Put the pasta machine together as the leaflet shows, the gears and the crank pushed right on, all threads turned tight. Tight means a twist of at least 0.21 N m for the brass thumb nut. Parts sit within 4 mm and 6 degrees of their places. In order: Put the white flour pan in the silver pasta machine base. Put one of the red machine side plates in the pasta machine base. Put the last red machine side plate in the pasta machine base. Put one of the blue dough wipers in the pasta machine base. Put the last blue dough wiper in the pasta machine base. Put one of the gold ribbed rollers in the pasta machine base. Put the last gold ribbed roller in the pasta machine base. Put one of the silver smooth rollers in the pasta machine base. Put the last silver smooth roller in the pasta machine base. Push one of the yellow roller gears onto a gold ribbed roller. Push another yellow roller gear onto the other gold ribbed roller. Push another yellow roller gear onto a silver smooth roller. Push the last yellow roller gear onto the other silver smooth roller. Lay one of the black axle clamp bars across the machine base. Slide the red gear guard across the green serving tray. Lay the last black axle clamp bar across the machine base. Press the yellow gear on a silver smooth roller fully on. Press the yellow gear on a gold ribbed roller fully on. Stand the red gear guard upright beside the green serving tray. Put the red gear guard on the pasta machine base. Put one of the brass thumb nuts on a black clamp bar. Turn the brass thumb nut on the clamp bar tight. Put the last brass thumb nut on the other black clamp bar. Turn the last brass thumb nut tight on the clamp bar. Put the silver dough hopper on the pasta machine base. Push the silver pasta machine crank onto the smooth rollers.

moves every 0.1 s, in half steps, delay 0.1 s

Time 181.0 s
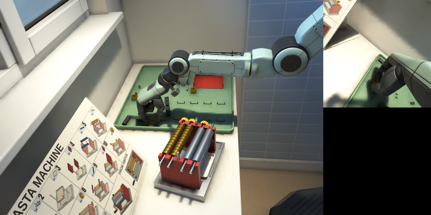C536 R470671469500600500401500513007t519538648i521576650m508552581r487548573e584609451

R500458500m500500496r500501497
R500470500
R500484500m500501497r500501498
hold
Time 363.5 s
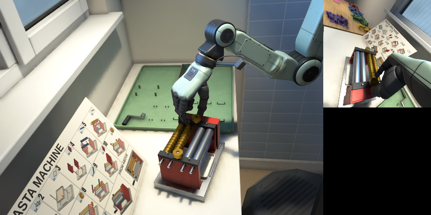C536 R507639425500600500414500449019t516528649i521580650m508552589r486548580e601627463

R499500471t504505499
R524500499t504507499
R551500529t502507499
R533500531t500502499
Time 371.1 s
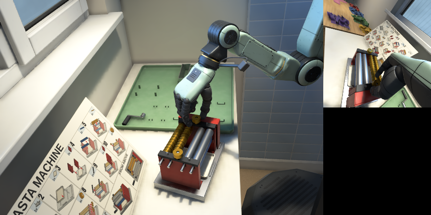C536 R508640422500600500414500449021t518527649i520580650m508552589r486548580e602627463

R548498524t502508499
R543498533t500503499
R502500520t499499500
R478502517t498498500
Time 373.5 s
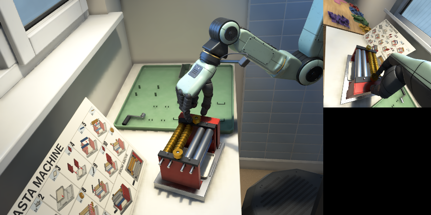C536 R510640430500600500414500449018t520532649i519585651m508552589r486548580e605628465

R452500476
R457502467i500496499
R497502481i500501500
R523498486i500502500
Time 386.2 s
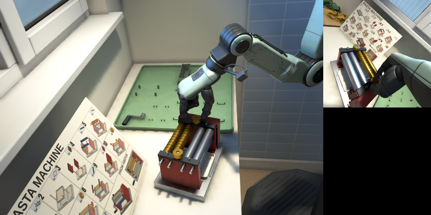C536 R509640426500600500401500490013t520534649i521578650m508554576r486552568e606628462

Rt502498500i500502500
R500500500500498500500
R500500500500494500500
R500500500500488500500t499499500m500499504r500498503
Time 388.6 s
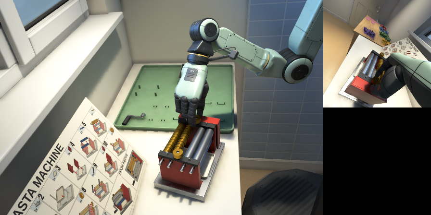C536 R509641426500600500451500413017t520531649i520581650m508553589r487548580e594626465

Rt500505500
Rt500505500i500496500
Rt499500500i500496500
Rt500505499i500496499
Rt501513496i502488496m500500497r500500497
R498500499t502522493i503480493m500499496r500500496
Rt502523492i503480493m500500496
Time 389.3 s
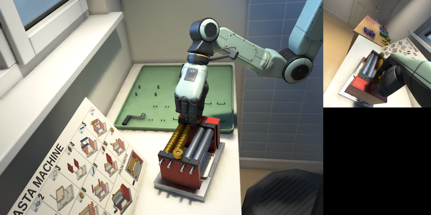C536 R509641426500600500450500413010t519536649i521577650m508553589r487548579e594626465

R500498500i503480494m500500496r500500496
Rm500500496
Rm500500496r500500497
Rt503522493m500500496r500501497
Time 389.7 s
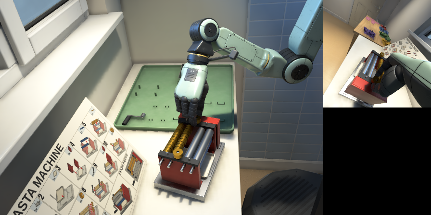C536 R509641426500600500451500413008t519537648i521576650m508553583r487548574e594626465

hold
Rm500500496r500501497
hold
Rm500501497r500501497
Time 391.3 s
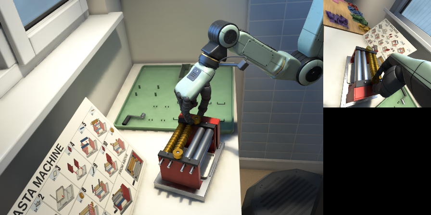C536 R509641426500600500413500451008t514537648i522575649m508554576r486552567e604628464

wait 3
Rt513523493
hold
hold
R501500498
hold
Rt513523492i502483494
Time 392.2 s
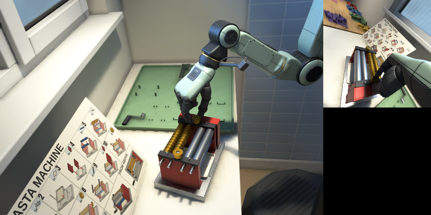C536 R509641427500600500412500452008t516537648i521575649m508554576r486552567e604628464

hold
R502500496500494500500t508514496i501489497
R503498493500480500500t501502500i500498500
R503498493500470500500t499500500i500501500
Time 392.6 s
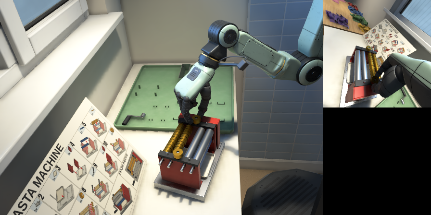C536 R509640427500600500416500446009t516536648i521576650m508554576r486552567e603628464

R502500494500464500500t500499500
R504500495501466498500i500501500
R503500497499474497500t501500500
R502500501498482499500t501497500i500503500
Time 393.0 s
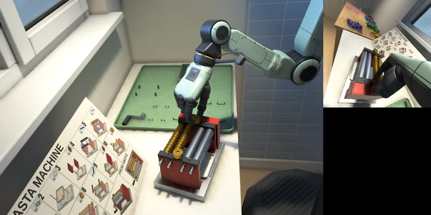C536 R509640426500600500430500429013t515534649i521578650m508554576r486552567e600627464

Rt503495500i500506500m500501504r500498505
R500500500500498500500t503495500i499506500m500499507r500499506
R500500500t502498500i499503500m500500507r500499506
Rt501500500i499500500m499500507r500499506
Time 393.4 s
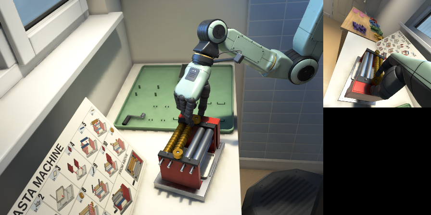C536 R509640426500600500434500425020t518529649i520584650m508553581r487551572e598627465

Ri500499500r500499505
Rt501502500m500499506r500498505
Rt501505500i500496500m500499504
Rr500499502
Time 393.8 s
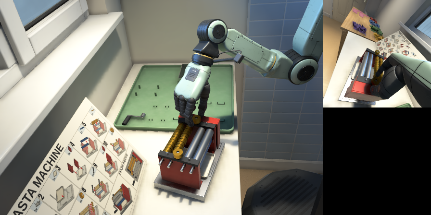C536 R509640426500600500434500425019t519530649i520583650m508553588r487549579e598627465

Rt500504500i500495500
Rt500499500i500495500
Ri500495500
Ri500498500
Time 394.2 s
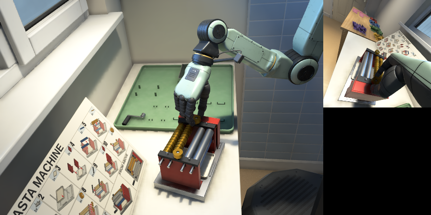C536 R509640426500600500434500425014t519532649i520578650m508552590r487548580e598627465

Rt501510498i501491498m500500499r500500499
Rt502522494i503481493m500500496r500500497
Rt503531489i505471488r500500496
Rt503529490i505472489m500500496
Rt504529490m500500496r500500497
R500498500500512500500m500500496r500500497
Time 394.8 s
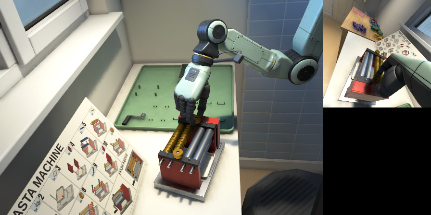C536 R509641426500600500434500425010t519535648i521575650m508553586r487548576e598627465

R500498500500526500500m500500496r500500497
R500498500500532500500m500500496r500501497
R500498500500534500500m500500496r500501497
R500500500502534501500t506524492i504477492m500500497r500501497
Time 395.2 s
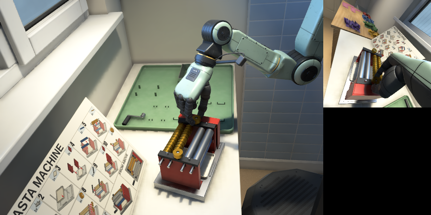C536 R509640426500600500421500439010t517535648i521575650m508553580r487549572e602628464

R500500500502534501500t506517496i502485496m500500497r500501497
R500498500500534500500t506513497i501489497m500501497r500501497
R500498500500532500500t507513497r500501498
R500500500500522500500t508516496i502487496m500501499r500502499
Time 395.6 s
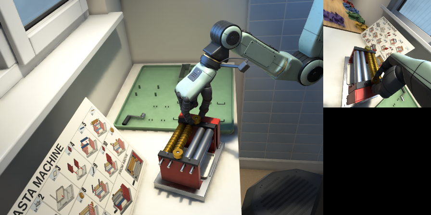C536 R509640426500600500409500459009t516535648i521575650m508553576r487550569e605628463

Rt508519495i503484495
Rt508522493i503481493
Rt509525492i503478492
Rt509528490i503475490
Rt509529490i504475490
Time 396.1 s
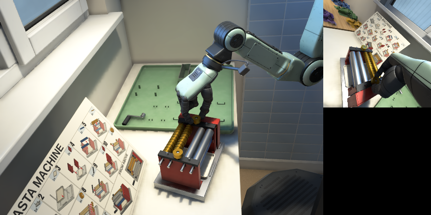C536 R509640426500600500405500467009t516536648i521574649m508554575r487552568e605628463

Rt510529490
R502500501500502500500
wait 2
Rt506518495i502484495
Rt501503499i500497499
Rt500499500i500501500
R500500500
R500500500t501499500
Rt501499500i500500499
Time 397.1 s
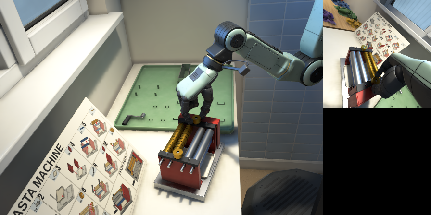C536 R509640426500600500405500468012t515534648i521577650m508554575r487552568e606628463

Rt501496500i499503500
Rt501496500i499504500
hold
Rt502499500m500499506r500498505
Ri500501500m500498509r500499506
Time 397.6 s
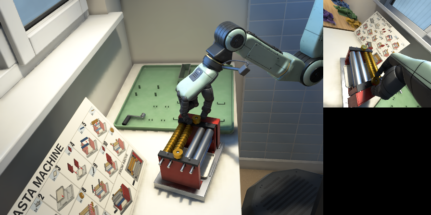C536 R509640426500600500405500468018t517530648i520580650m508554575r487552568e606628463

Ri500501500m500498509r500499506
Rt502500500m500500507r500499506
Ri500501500m500501505r500498505
Rm500500503r500498505
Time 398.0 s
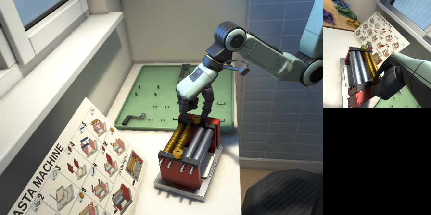C536 R509640426500600500405500468018t519530648i520582650m508552586r487550576e606628463

Rm500500503
hold
Rt500501500i500498500
Rt500503500i500496500
hold
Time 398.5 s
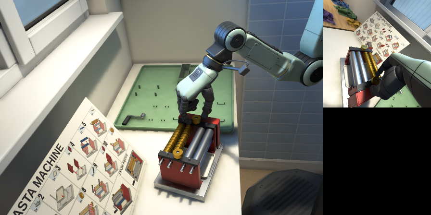C536 R509640426500600500405500468018t520530648i520582650m508552590r487548580e606628463

Rt500503500i500496500
Rt500503500i501496500
hold
Rt499498500i500496500
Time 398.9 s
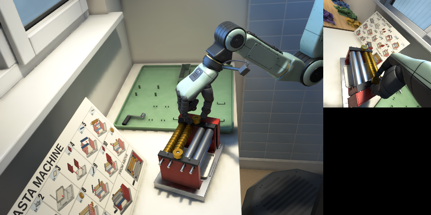C536 R509640426500600500405500468012t520533648i521578650m508552590r487548580e606628463

Rt500502500
Rt501514497i502487496m500500497r500500497
Rt502525493i504476491m500499496r500500496
Rt503528490i505473488
R500500500500506500500t503529490i505472489m500500496r500500496
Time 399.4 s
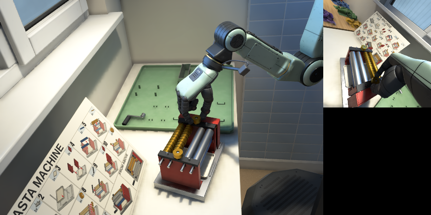C536 R509640426500600500405500468009t519535648i521575650m508552587r487548577e606628463

R500498500500520500500m500500496
R502498501500528500500m500500496r500500497
R500500500502526501500m500500496r500501497
R500500500502518501500
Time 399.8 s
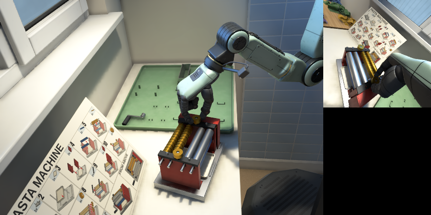C536 R509640426500600500402500480008t518536648i523574650m508552583r487548573e606628462

R500498500500508500500t507529490m500500496r500501497
hold
Rt509529490m500501497r500501497
hold
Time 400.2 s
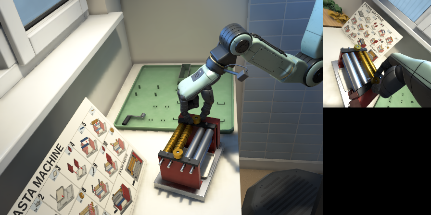C536 R509640426500600500401500488008t516536648i524574650m508552578r487550570e606628462

R500500500500506500500
R500500500500520500500t509529490m500502499r500502499
R500500500500526500500
R500500500500518500500t511529490
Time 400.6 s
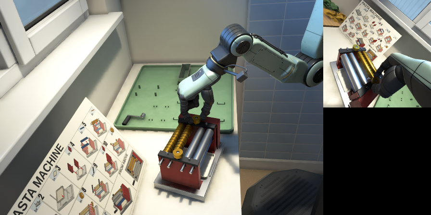C536 R509640426500600500400500495008t516536648i524574650m508553576r487551568e606628461

hold
Rt514529490
hold
R501500503502506501500t515530489
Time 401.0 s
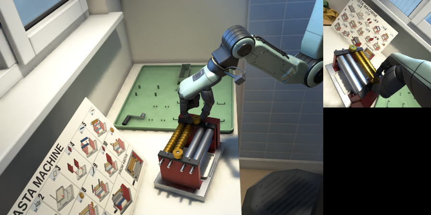C536 R509640426500600500400500502009t515536648i524574650m508554576r487552567e606628461

R501500503500518500500
R499500502501524498500
R499500502501516498500t516530489
hold
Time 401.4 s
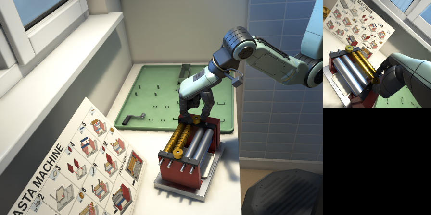C536 R509640426500600500401500513009t514536648i525574650m508554576r487552567e605628460

Rt518530489
hold
Rt512519495i500482494
Rt502503499i500497499
Rt500499500i500501500
hold
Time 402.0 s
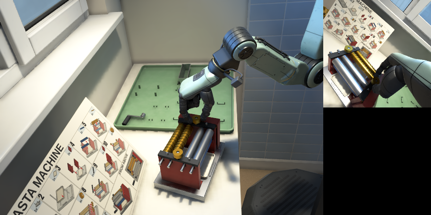C536 R509640426500600500401500513010t513535648i525574650m508554576r487552567e605628459

Rt501500500i500501500
Rt501499500
Rt501496500i500503500
Rt503494500i498506500m500499506r500498505
Rt505496501i497507500m500499507r500498506
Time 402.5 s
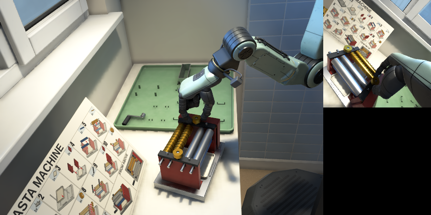C536 R509640426500600500401500514014t514533648i525577650m508554576r487552567e605628459

Rt504499501i496503500m500500507r500499506
Rm499500507r500499507
Rt501501500i498499500m499499506r500499506
Rt501501500m500500503r500498505
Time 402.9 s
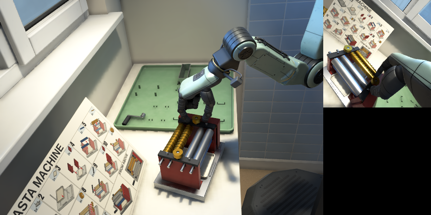C536 R509640426500600500401500514020t518529649i521583650m508554584r487550575e605628459

Rm500500502
Rm500500502
hold
hold
R500494500
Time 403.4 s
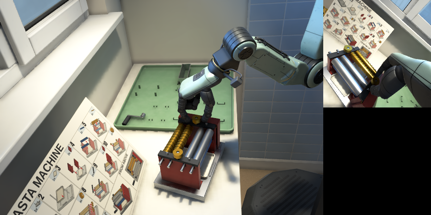C536 R509640426500600500401500514018t519530649i520582650m508553589r487548579e605628459

R500488500
R500476500
R502468501
R500470500
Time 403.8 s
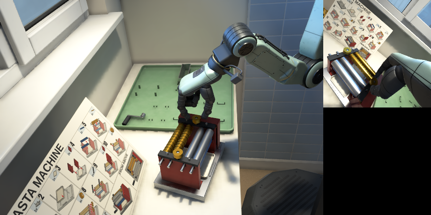C536 R509636426500600500401500514018t519530649i520582650m508553589r487548579e603627458

R500478500
R500488500
hold
hold
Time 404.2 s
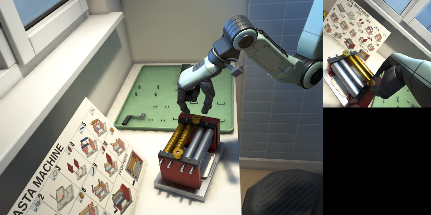C536 R509633426500600500401500514018t519530649i520582650m508553589r487548579e601627457

hold
Rt500499500i500502500m500500501
Rt500490502i500513502m499500513
Rt500475502i503525502m498517541
Rt501465500i507535500m499544555
Rt501469497i509528497m499569543
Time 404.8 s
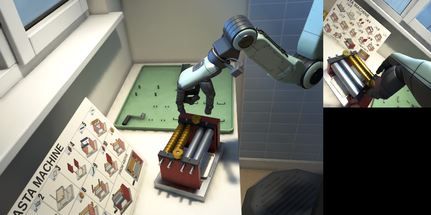C536 R509633426500600500401500514047t519514651i522601653m507558618r487548579e601627457

Rt500479496i508518497m502549521
Rm502529502
Rt500496499m502513500
hold
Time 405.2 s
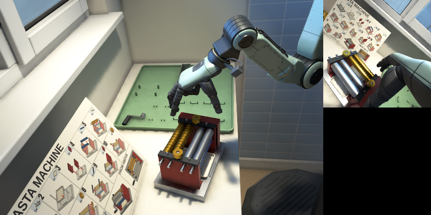C536 R509633426500600500401500514115t519487647i531625649m508619650r487548579e601627457

hold
R501502513t500508501i500495501m500494500
R500504532t500511501i500491501m500490500
R500510563496502500500t500512501i500489501m500489500
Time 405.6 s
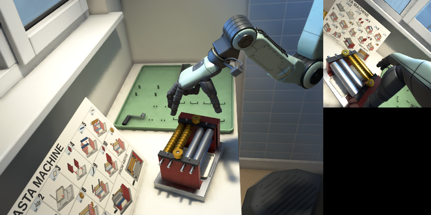C536 R509633429500600500401500514107t520494649i531620650m508620650r487548579e602627459

R500514589493502501500t500510500i500490500m500490500
R501518604495502502500t500510500i500490500m500490500
R501518608495502502500t500510500i500490500m500489500
R501518608495502502500t500511500i500490500m500489500
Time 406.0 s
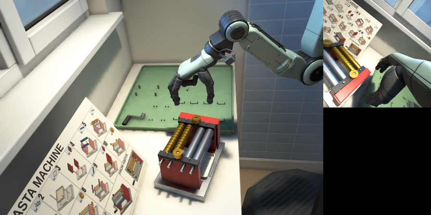C536 R509636448500600496401500516084t520505649i531608650m508609650r487548579e607629465

R501518608495502502500t500511500i500490500m500489500
R501518608496502500500t500510500i500490500m500489500
R502518607496502500500t500508500i500495500m500495500
R499518608495502502500t500502500i500496500m500495500
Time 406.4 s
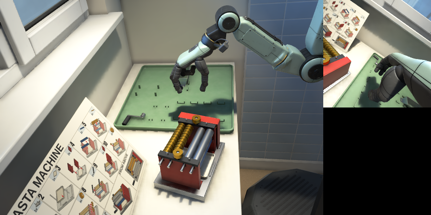C536 R509640472499600491401501516058t520518649i531596650m508595650r487548579e612629469

R499518612495502502500t500502500i500496500
R500518617495502502500t500503499i500496499m500496499
R500520621495502502500t499500500m500499500
R500522621496502500500t500501500
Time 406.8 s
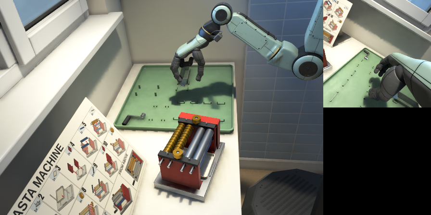C536 R509644497497599485402500517050t520522648i531591650m508591650r487548579e611629474

R500520621496502500500t500499500
R502520622496502500500
R501520624495502502500
R500520621495502502500
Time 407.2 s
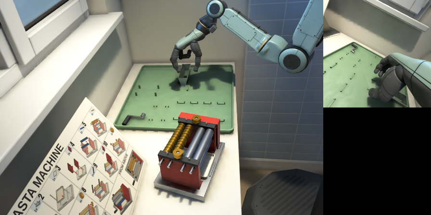C536 R509649524497598480402500518051t519521648i531591649m508591650r487548579e604627483

R499522618496502500500
R501522608496502500500
R500524584497502501500
R499526556499502502500
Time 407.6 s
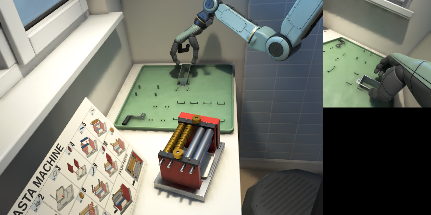C536 R509655551495597475402500519051t519521648i531591649m508591650r487548579e596621501

R498522525
R500516506
hold
hold
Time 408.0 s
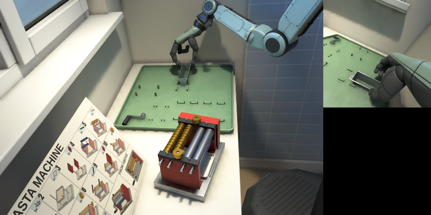C536 R508659554495597475402500520051t519521648i531591649m508591650r487548579e596620503

hold
hold
hold
R498512495
R497526492
